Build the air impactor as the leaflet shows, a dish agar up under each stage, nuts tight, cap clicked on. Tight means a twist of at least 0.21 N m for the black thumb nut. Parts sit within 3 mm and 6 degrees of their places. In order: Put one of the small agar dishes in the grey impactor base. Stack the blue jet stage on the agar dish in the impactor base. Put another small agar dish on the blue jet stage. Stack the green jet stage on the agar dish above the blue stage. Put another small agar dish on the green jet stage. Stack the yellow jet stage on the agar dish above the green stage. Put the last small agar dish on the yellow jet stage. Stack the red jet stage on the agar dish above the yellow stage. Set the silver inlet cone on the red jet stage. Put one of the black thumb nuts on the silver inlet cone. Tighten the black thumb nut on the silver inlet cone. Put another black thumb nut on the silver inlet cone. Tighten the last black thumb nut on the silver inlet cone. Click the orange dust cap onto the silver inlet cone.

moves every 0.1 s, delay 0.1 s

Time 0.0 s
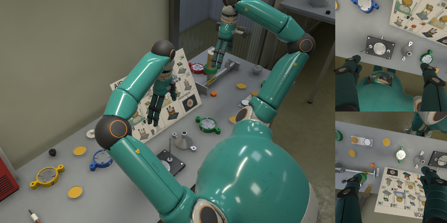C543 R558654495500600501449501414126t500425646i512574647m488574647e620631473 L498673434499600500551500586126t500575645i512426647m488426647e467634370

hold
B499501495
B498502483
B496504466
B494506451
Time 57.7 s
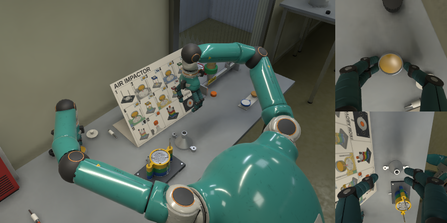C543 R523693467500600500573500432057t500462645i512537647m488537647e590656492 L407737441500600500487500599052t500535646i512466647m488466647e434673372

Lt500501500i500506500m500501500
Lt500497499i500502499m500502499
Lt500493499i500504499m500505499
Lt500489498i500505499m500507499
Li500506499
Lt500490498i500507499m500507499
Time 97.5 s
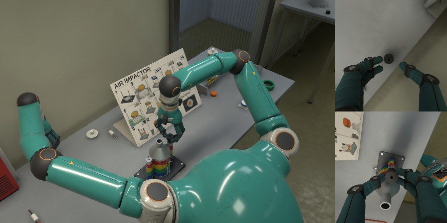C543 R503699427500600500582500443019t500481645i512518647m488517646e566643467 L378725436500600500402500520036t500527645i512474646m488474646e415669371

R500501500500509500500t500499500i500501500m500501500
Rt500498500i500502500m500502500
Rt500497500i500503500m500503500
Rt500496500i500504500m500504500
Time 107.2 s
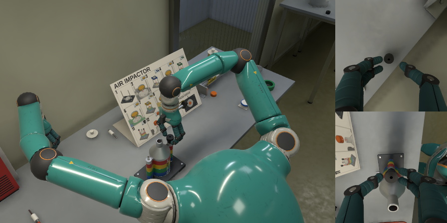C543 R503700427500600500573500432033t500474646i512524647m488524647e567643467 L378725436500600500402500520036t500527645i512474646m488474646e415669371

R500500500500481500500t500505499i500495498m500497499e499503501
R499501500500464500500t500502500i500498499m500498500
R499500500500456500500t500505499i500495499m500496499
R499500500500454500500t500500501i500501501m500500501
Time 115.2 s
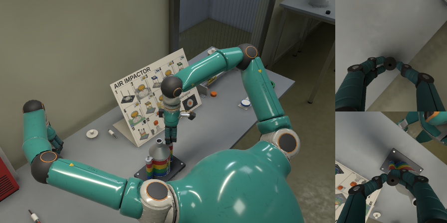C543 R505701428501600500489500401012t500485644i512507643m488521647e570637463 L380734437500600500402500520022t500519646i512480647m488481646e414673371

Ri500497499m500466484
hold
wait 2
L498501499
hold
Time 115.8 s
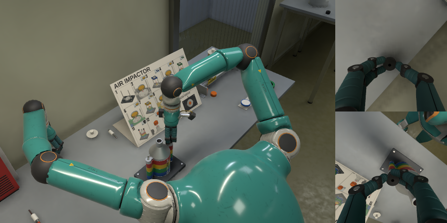C543 R505701428501600500489500401012t500485644i512507644m488521647e569637463 L380734437500600500402500520020t500517645i512480646m488481646e414673371

hold
L498501500
hold
Rt500520490i500498499m500473488
R493498499t500507497i500499500m500490497 L499500500
Rt500499500i500501500m500501500 L499497500
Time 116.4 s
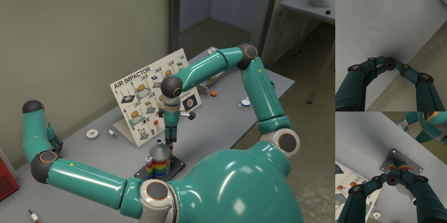C543 R505701428501600500489500401012t500484644i512507644m488521647e569637463 L380734436500600500402500520020t500517645i512480646m488481646e414673371

Rt500498500i500502500m500502500 L499489499
Rt500498500i500504500m500503500 L501479497
Rt500497500i500506500m500504500 L507464493
Rt500494501i500516502 L513453488
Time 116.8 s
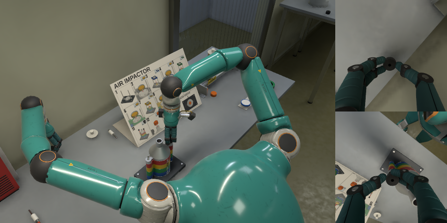C543 R505701428501600500488500401018t500481644i512508644m488524647e569637463 L381727436500600500402500520020t500517645i512480646m488481646e414671370

Rt500495501i500520503m500500499 L517450485
R494496499i500522503 L518454484499500499500
R496491499i500517502 L514465486
R499484500i500503501m500499500 L510476491
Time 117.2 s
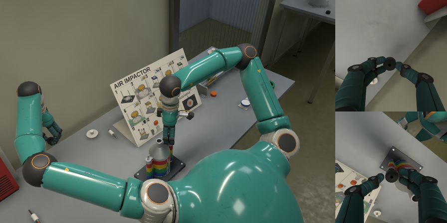C543 R503699428500600500488500401033t500476645i512527646m488525646e569636463 L387706429500600500402500520020t500517645i512480646m488481646e415664362

R501475500i500496500e502497499 L506488496
R500470500i500494499e501498499
R500475501t500499500i500496499
R500482500i500498500
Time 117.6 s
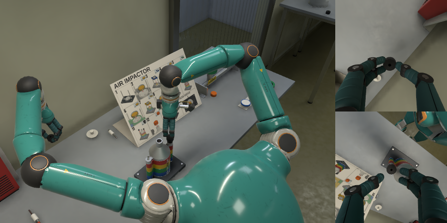C543 R503688428500600500488500401032t500476645i512526646m488524647e570635462 L390702427500600500402500520020t500517645i512480646m488481646e415661360

R500490500
hold
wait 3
L501499500
L501499501
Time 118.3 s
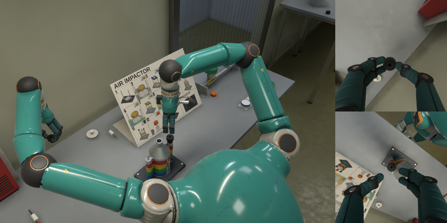C543 R503685428500600500488500401032t500475645i512524646m488524647e570634461 L390702428500600500402500520020t500517645i512480646m488481646e415662361

hold
hold
hold
B500500504
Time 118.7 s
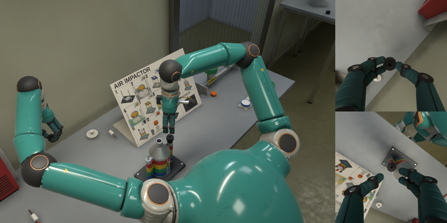C543 R503685428500600500488500401032t500475645i512524646m488524647e570634461 L390702428500600500402500520020t500517645i512480646m488481646e415662361

B500499516
B500499533
B499499549
B499498560
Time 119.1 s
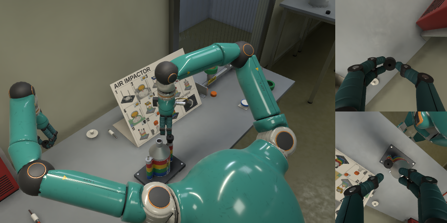C543 R499685425500600500495500400032t500475645i512524646m488524647e565634462 L386702417500600499401500513020t500517645i512480646m488481646e415662354

B499498566
B500498566
B500498561
B499499552
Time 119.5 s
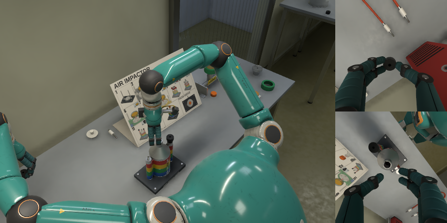C543 R488685412500600500514500401032t500475645i512524646m488524647e546634462 L378702383500600500400500493020t500517645i512480646m488481646e419662328

B499499539
B500500522
hold
hold
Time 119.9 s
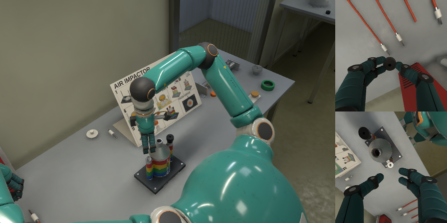C543 R483685405500600500524500403032t500475645i512524646m488524647e533633460 L377702365500600500401500483020t500517645i512480646m488481646e424662311

hold
hold
hold
hold
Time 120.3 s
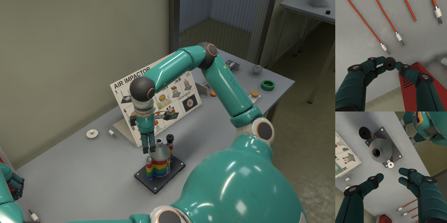C543 R483685406500600500524500403032t500475645i512524646m488524647e533634460 L377702365500600500401500484020t500517645i512480646m488481646e424662312

R507501509500502500500 L509498504
R515501520500504500500t500496500i500504500m500504500 L521496508
R526501534500507500500 L537492513
R534501545500509500500i500503500 L549490518
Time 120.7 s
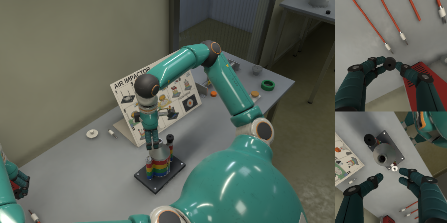C543 R488685412500600500520500402036t500473645i512526647m488526647e537634464 L383701368500600500401500483020t500517645i512480646m488481646e425661310

R539502551500510500500 L556489521
R541503553500511501500 L558489522
R540507553500511502500 L559489522
R540510553500510501500e564519523 L560489522e502489509
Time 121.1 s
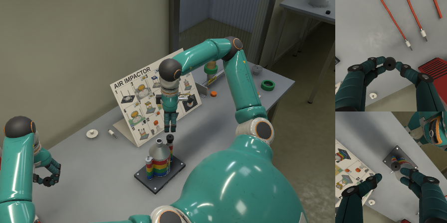C543 R505687434498600500504500400040t500471645i512528647m488528647e559638479 L407696376499600500401499483020t500517645i512480646m488481646e426659308

R540513553500510501500e564522516 L560488522e502486514
R539515552501511501500e564525511 L560488522500501498500e501486519
R539517552501511501500 L561489522
R539517552501511502500 L560489522500500499500
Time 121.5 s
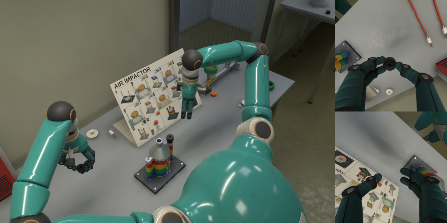C543 R522693457496600500488500401040t500471645i512528647m488528647e587648487 L433691386499600500401499484020t500517645i512480646m488481646e427654314

R539517552501510502500 L560489522
R539516552501510501500 L560488522
R539516552501511501500 L559488521e512478538
R538517552501511502500 L559489521e516476539
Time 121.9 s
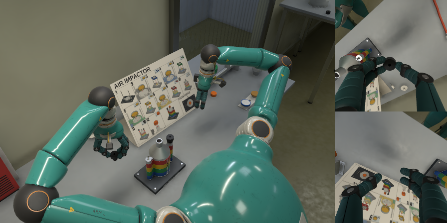C543 R542701483493600502470500404040t500471645i512528647m488528647e618663482 L462686396499600500401499484020t500517645i512480646m488481646e430644333

R539517552501511502500 L557493520e518479539
R539516552501511501500 L551498518e518484536
R538516552502510501500 L532507512e511493524
R536517553502510501500e515509489 L514514506t500494498i500508498
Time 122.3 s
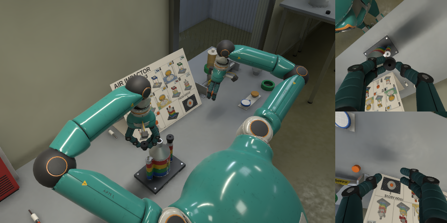C543 R557708503491600503457499410040t500471645i512528647m488528647e628667476 L482684404499600500401499484020t500517645i512480646m488481646e436637345

R527517556502509502500e503503498 L503512501
R514518559502507502500e491498508
R497521556502504501500e477495519
R484524549501502500500
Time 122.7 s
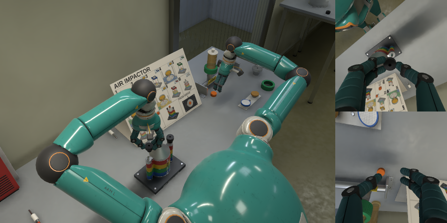C543 R567716527489599506447499415040t500471645i512528647m488528647e630669475 L484688404500600500401500484020t500518645i512481646m488482646e437638348

R484524531
R491522513
R496513503
hold
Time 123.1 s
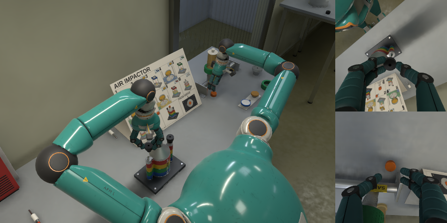C543 R563726539490599506446500416040t500471645i512528647m488528647e621667482 L484688404500600500401500484020t500518645i512481646m488482646e437638348

hold
hold
R499500500
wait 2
L499505501
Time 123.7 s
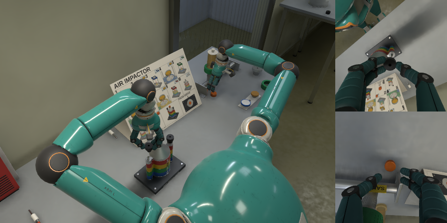C543 R562726539490599507446500416040t500471645i512528647m488528647e621667482 L484688404500600500401500484020t500518645i512481646m488482646e437638348

L498510501
L497513500
L497513500
L498513501
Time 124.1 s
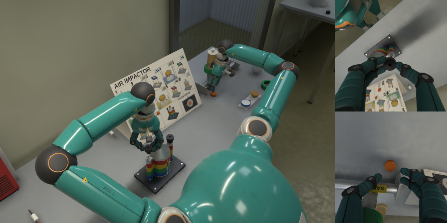C543 R562726539490599506446500416040t500471645i512528647m488528647e621667482 L483692404500600500401500484020t500518645i512481646m488482646e436639348

L499512501
L499511500
L500510500
L500509500
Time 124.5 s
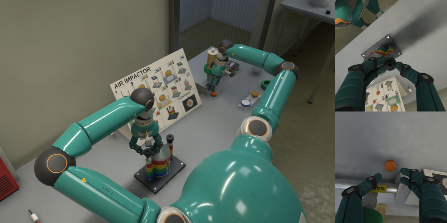C543 R562726539490599506446500416040t500471645i512528647m488528647e621667482 L483697405500600500401500484020t500518645i512481646m488482646e434641349

L500508500
L500505500
hold
hold
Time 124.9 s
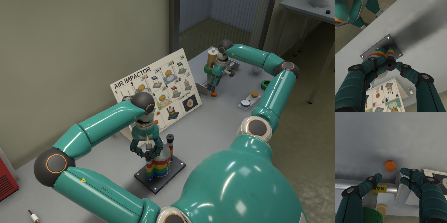C543 R562726538490599507446500416040t500471645i512528647m488528647e621667482 L483700404500600500401500484019t500517645i512481646m488482646e434642349

L499502501500517500500
L499502501500534500500
L499502501500540500500
L499502502500540500500e497508506
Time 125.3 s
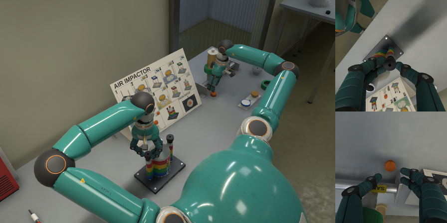C543 R562726538489599507446500416040t500471645i512528647m488528647e621667482 L483700405500600500400500509019t500517645i512481646m488482646e433645350

L499501501500540500500
L499502501500538500500t500495498i500506498m500504499
L499502501500524500500t500498500i500502500m500501500
L499501501500509501500t500501500i500499500m500499500
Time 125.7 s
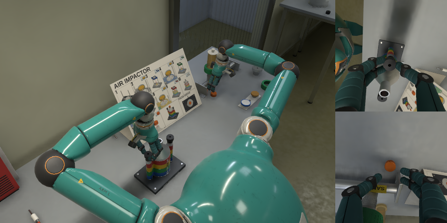C543 R562726538490599506446500416040t500471645i512528647m488528647e621667482 L483700405500600500424501565020t500517645i512480646m488481646e431649353

Lt500503500i500498500m500498500
Lt500504500i500498500m500497500
Lt500504500i500497500m500497500
Lt500503500
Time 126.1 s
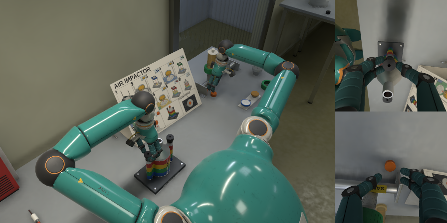C543 R562726539490599506446500416040t500471645i512528647m488528647e621667482 L483700405500600500426500568025t500520645i512477647m488479646e431649353

hold
Lt500502500i500501500
L501498499t500502500i500501500
L502497498t500502500
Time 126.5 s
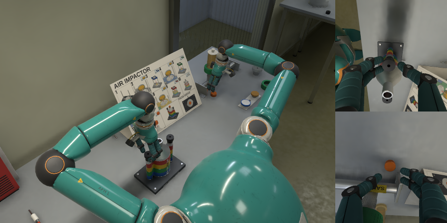C543 R562726539490599507446500416040t500471645i512528647m488528647e621667482 L483700405500600500426500568030t500523645i512476647m488477646e431649353

hold
L500501499
L500501500
hold
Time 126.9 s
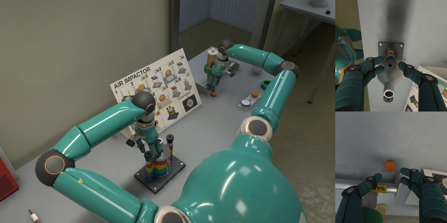C543 R562726539490599507446500416040t500471645i512528647m488528647e621667482 L483700405499600500426500568031t500525645i512476647m488477646e431649353

hold
hold
L510500500
L519501500
L521500497
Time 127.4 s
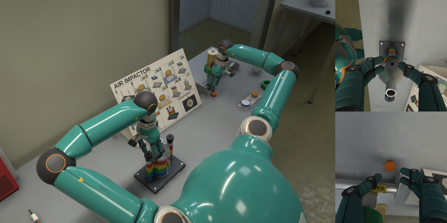C543 R562726538490599507446500416040t500471645i512528647m488528647e621667482 L486700405499600500426500568032t500525645i512476647m488477646e432648354

L518500492
L512500485
L505500480t500494499
L496500479t500493499
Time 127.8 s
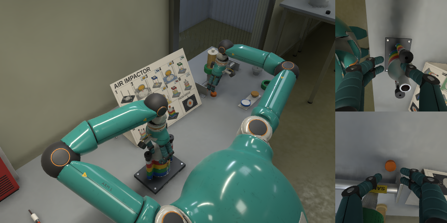C543 R562726539489599506446500416040t500471645i512528647m488528647e621667482 L493700402500600501427499568035t500528646i512476647m488477646e434646357

L485501481499499500500t500495499
L480501490
L479501499t500504501
L482501509t500506502
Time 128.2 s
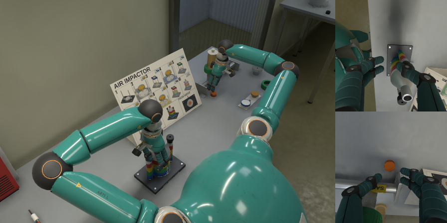C543 R562726538489599507446500416040t500471645i512528647m488528647e621667482 L488700395500600500427500568024t500518643i512476647m488477646e431647350

L486501516t500509503
L494501521t500512504
L503501523t500514504
L514501519t500510502e509495518
